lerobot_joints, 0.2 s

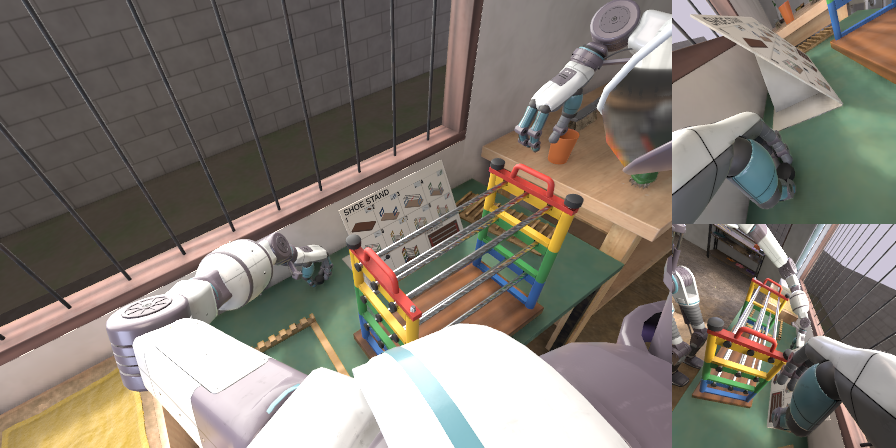R joints 86 74 -64 98 119 -83 -63, 588 -418 433, 0 -1 -100, 7 100 -1, 38, tips 21 29 153, 34 87 155, 9 88 154. L joints 80 39 -100 70 112 -31 -50, 758 182 22, 0 0 -100, -47 88 0, 24, tips 21 -35 153, 34 -79 155, 8 -80 155. Torso joints 543. Base. Camera 12 254 918, 73 -16 -67, -32 -94 -13
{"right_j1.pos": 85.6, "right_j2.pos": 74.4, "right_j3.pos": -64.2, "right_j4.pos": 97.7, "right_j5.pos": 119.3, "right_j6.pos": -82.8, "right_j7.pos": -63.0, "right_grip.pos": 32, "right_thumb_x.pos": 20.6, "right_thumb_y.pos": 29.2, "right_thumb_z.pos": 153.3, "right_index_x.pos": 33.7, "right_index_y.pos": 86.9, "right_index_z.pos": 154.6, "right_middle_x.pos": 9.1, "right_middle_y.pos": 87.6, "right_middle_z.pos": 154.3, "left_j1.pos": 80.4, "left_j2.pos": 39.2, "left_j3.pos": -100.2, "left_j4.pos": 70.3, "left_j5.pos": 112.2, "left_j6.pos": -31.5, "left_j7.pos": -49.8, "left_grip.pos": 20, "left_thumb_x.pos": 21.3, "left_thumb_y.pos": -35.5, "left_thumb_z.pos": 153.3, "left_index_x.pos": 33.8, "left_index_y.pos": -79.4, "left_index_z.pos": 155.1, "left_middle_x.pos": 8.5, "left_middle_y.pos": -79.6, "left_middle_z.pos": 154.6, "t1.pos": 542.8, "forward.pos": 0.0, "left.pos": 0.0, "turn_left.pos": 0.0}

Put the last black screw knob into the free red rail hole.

{"right_j1.pos": 85.6, "right_j2.pos": 74.4, "right_j3.pos": -64.2, "right_j4.pos": 97.8, "right_j5.pos": 119.3, "right_j6.pos": -82.8, "right_j7.pos": -63.0, "right_grip.pos": 32, "right_thumb_x.pos": 20.3, "right_thumb_y.pos": 29.3, "right_thumb_z.pos": 153.5, "right_index_x.pos": 33.6, "right_index_y.pos": 87.0, "right_index_z.pos": 154.5, "right_middle_x.pos": 9.1, "right_middle_y.pos": 87.7, "right_middle_z.pos": 154.3, "left_j1.pos": 81.8, "left_j2.pos": 40.3, "left_j3.pos": -100.6, "left_j4.pos": 72.5, "left_j5.pos": 111.1, "left_j6.pos": -31.9, "left_j7.pos": -47.8, "left_grip.pos": 8, "left_thumb_x.pos": 22.3, "left_thumb_y.pos": -45.6, "left_thumb_z.pos": 151.1, "left_index_x.pos": 33.1, "left_index_y.pos": -74.3, "left_index_z.pos": 153.1, "left_middle_x.pos": 8.3, "left_middle_y.pos": -75.4, "left_middle_z.pos": 153.3, "t1.pos": 542.8, "forward.pos": 0.0, "left.pos": -0.1, "turn_left.pos": 0.0}
